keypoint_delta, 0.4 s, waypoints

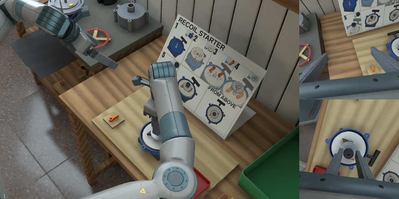R 38 980 703, 0 100 0, 57 0 82, 37. L -158 837 918, 50 80 33, 55 0 -84, 128. Base. Camera 1089, 0 76 65, 100 0 0

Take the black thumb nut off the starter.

R500500500476501552525500449 L500500500 B500500500
